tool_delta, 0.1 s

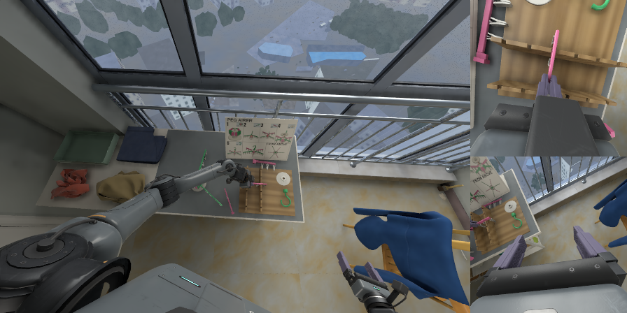R 451 699 -136, 21 73 64, 94 3 -35, 94. L 97 931 219, 41 91 -3, -6 0 -100, 5. Base. Head 22 67. Camera 1007, 0 92 39, 100 0 0

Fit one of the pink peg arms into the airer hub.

R500500500 L510499477500500500495 B500500500
